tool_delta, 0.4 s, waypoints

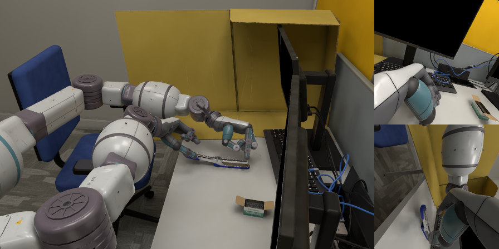R 26 589 971, 78 62 -7, 17 -10 98, 36, tips 21 20 153, 21 97 155, 9 54 92. L 204 611 954, 19 59 -78, -98 19 -10, 0, tips 30 -54 100, 26 -59 153, 8 -54 93. Camera 671, 0 46 89, 100 -1 0

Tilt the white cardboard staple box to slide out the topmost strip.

R460428535506500499501t500500500i500500500m500500499 L541493548496481504500t500500500i500499500m501500500
